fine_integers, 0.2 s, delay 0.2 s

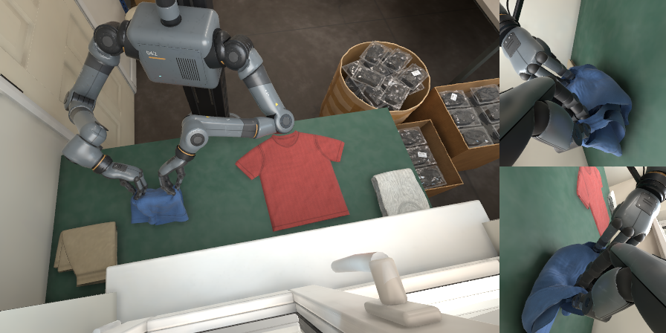R 567 -66 108, 52 14 -84, -27 96 -1, 0, tips 17 38 123, 24 54 125, 6 55 125, -13 48 122. L 535 66 110, 62 18 -76, -27 96 1, 0, tips 17 -46 121, 25 -59 125, 6 -56 125, -13 -52 121. Base. Camera 768 350 974, -37 -4 -93, -13 99 1
56654,-6559,10842,-3557,25525,914,9,1664,3796,12298,2413,5432,12491,560,5479,12518,-1267,4835,12156,53543,6613,11031,-3319,24233,1291,0,1692,-4577,12057,2455,-5863,12457,560,-5650,12466,-1300,-5171,12055,0,0,0

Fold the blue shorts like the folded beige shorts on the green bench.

54702,-7017,10017,-3616,25929,878,0,2167,7298,10477,2213,3232,11392,560,4195,11884,-1289,4872,12124,51671,6137,10270,-3393,25001,1105,0,2125,-7232,10561,2255,-3669,11457,560,-4631,11949,-1315,-5161,12054,-1,0,1
